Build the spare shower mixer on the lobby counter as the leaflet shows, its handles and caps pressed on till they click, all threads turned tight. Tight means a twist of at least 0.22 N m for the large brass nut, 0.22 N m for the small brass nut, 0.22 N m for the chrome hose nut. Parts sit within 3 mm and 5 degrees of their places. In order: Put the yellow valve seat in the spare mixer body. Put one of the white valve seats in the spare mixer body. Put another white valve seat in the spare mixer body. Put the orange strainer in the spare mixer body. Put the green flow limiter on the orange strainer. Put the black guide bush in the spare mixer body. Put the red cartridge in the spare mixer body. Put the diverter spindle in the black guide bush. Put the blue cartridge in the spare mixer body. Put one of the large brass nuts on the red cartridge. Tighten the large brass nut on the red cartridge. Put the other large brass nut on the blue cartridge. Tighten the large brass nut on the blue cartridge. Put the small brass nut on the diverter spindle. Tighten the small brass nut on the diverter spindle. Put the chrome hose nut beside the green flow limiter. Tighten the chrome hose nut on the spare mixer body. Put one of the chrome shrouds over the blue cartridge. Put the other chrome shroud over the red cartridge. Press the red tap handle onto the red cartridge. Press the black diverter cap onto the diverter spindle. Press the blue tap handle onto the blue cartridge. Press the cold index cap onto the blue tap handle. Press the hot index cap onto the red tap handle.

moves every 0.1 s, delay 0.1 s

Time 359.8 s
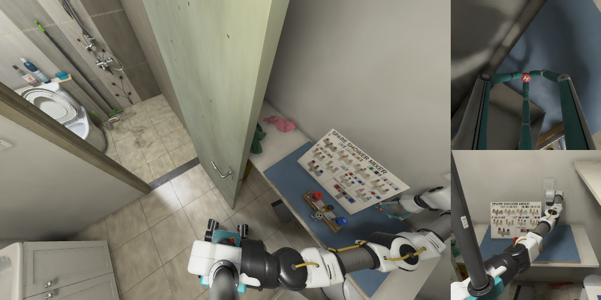C559 R724729285500600500426500432017t500486699i513507700m486508699e644657241

R492479495
R483471486
R472468477
R460468466
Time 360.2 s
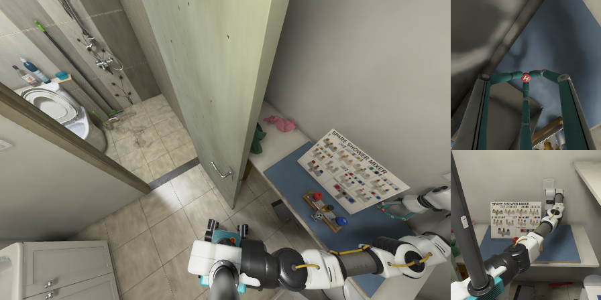C559 R720723282500600500426500432017t500486699i513507700m486508699e644655231

R447472456
R437476449
R431480444e477480409
R428482442e471483414
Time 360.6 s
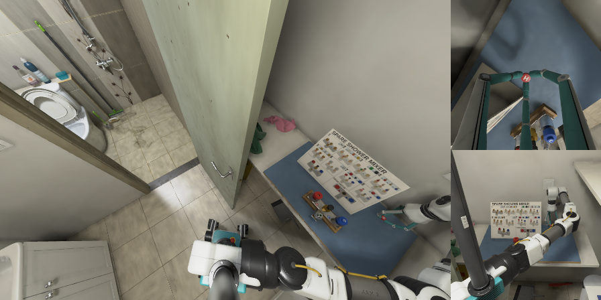C559 R704715268502600500426501432017t500486699i512507700m486508699e640649202

R428483443e466487420
R426483451e466490432
R423482467e469492446
R422481493e479496466
